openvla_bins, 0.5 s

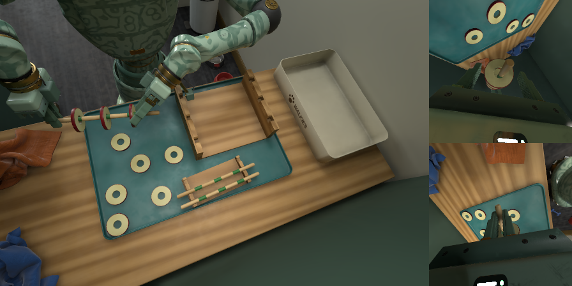R -411 -59 545, -8 56 83, -19 -82 54, 10. L -216 -81 584, -68 69 24, 20 50 -84, 80. Base. Camera 1527, 12 -34 -93

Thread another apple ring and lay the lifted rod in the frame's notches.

128 128 128 128 128 128 1 131 125 127 128 128 128 185 128 128 128
